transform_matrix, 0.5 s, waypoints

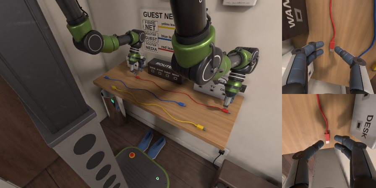R 486 -320 881, 14 -2 -99, 99 10 13, 27, tips 0 -22 146, 12 21 146, -12 21 147. L 445 256 880, 16 1 -99, -99 -6 -16, 27, tips 0 23 145, 12 -21 146, -12 -21 146. Base. Camera -143 -390 1419, 51 56 -65, 68 -73 -9
right matrix: -0.101 0.986 0.136 0.486 0.994 0.105 -0.021 -0.320 -0.035 0.133 -0.990 0.881; gripper: 0.027; thumb: 0.000 -0.022 0.146; index: 0.012 0.021 0.146; middle: -0.012 0.021 0.147
left matrix: 0.063 -0.985 0.158 0.445 -0.998 -0.062 0.013 0.256 -0.003 -0.158 -0.987 0.880; gripper: 0.027; thumb: 0.000 0.023 0.145; index: 0.012 -0.021 0.146; middle: -0.012 -0.021 0.146
base: 0.000 0.000 0.000

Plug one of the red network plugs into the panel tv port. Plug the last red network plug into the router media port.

right matrix: -0.090 0.996 0.005 0.485 0.996 0.090 0.003 -0.318 0.003 0.005 -1.000 0.835; index: 0.012 0.021 0.147
left matrix: 0.066 -0.998 0.000 0.439 -0.998 -0.066 -0.003 0.256 0.003 0.000 -1.000 0.836
